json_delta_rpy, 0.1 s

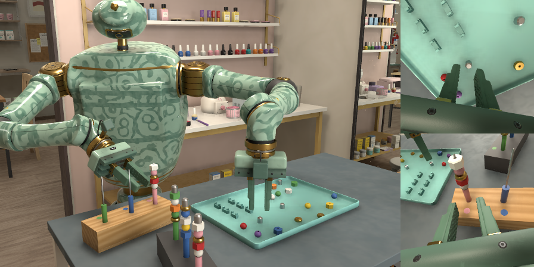R 545 149 89, 39 77 -50, 90 -45 1, 29. L 555 428 49, -1 0 -100, 5 100 0, 23. Base. Camera 1378 374 410, -97 -9 -23, -9 100 -1

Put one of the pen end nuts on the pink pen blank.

{"left": {"position": {"x": 0.6, "y": 0.0, "z": -0.7}, "rotation": {"roll": -0.2, "pitch": 0.2, "yaw": 0.3}}}
